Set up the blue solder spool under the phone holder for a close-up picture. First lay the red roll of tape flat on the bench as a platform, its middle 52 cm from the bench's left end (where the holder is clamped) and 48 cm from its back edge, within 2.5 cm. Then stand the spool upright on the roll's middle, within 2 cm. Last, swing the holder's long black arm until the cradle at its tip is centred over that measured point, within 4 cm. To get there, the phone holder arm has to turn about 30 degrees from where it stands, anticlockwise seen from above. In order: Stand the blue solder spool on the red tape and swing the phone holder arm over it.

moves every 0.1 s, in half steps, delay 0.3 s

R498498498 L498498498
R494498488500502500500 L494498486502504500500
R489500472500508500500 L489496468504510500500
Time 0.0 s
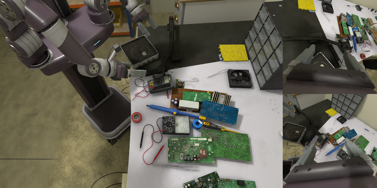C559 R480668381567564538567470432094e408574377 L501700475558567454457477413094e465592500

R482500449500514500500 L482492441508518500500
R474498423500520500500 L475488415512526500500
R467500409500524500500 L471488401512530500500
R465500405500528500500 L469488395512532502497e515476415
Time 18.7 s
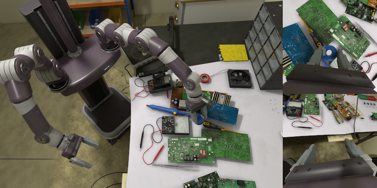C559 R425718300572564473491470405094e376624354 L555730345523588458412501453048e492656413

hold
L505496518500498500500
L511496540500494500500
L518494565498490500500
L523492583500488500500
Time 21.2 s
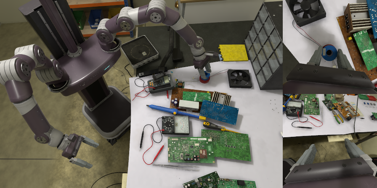C559 R426718301572564473491470405094e376624354 L579744421537587468435500424048e506646450

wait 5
L496498500
hold
L498498500
hold
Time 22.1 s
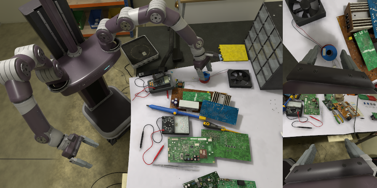C559 R426718301572564473491470405094e376624354 L579744421537587468435500424072e506647450

hold
L498478500
L498456500502502498500
L496436500504514498500
L494424500506526496497
L488422504510532494500
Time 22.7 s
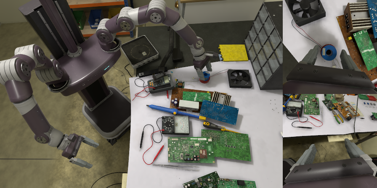C559 R426718301572564473491470405094e376624354 L579741421537587468435500424072e505644450

L476430509510534496500
L460448515510536496500
L449468522510536496500
L437484526510536496500
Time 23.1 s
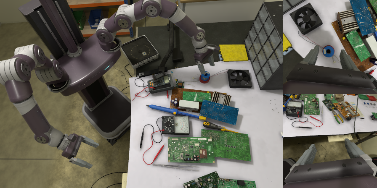C559 R426718301572564473491470405094e376624354 L577727421535588467423506436069e501637451

L425492532510536496497
L419496534510536496500
L415500537510536496495
L415500537510536496500
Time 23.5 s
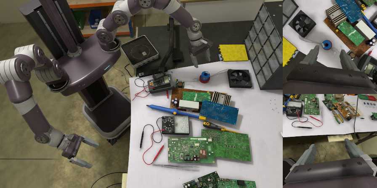C559 R426718301572564473491470405094e376624354 L565719427529589465408515463069e492625456

L415500537512536496500
L415502537512536496500
L415502537510536496500
L417500537510536496500
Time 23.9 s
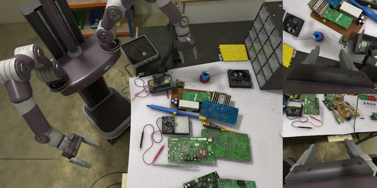C559 R426718301572564473491470405094e376624354 L547719434524590465403522490064e482618460

L417500537512536496496
L419502534510534498500
L423502532510532498500
L441500528508526498500
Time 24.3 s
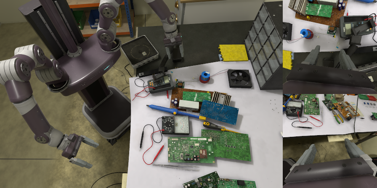C559 R426718301572564473491470405094e376624354 L529719442519592466405526518064e472612463

L457500521506518500500
L476502511504510500500
hold
hold
